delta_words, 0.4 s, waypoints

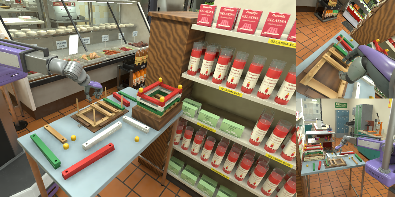R -260 526 861, 1 100 0, 58 0 82, 33, tips 15 24 122, 24 71 123, 6 71 123, -9 31 77, -18 32 66. Base. Camera 656, 5 50 86, 100 -9 0

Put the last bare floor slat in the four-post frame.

R left 104 down 10 near 115 tipaway 0 open 1t500500500i500500500m500500500r500500500l500500504
